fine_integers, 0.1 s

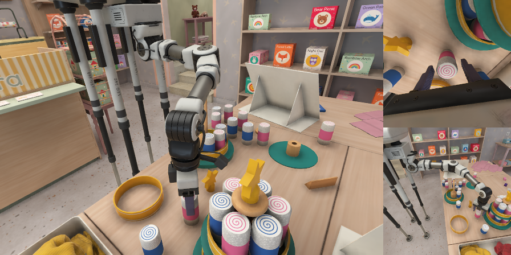R 761 -372 845, 0 -1 -100, 68 -73 0, 66. Base. Camera 1026 -643 1274, -58 66 -49, 77 63 -6
76118,-37155,84463,29185,11484,-38,6589,0,0,0

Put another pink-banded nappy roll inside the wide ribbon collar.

76118,-37156,84086,29180,11479,-32,3089,-11,-15,0
